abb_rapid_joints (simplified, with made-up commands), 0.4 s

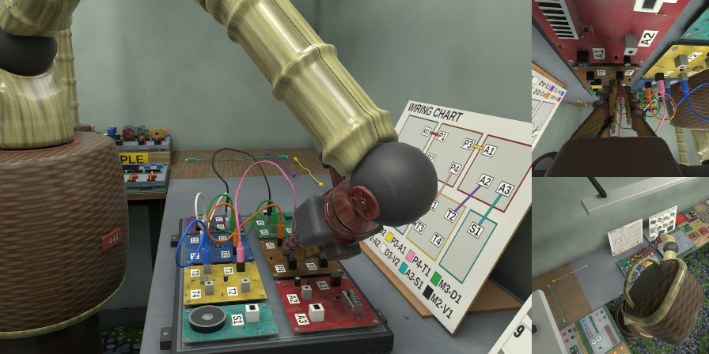R joints 22 57 23 54 27 95 25, 596 -90 884, -46 67 -58, -83 -55 2, 10. Torso joints 256. Base. Camera 711 -701 1160, -25 93 -26, 96 26 1
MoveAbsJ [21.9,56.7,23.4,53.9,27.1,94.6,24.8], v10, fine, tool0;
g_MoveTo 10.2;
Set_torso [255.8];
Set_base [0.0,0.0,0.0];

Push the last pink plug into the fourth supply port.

MoveAbsJ [21.9,57.9,23.3,53.1,27.1,94.3,24.7], v30, fine, tool0;
g_MoveTo 0.8;
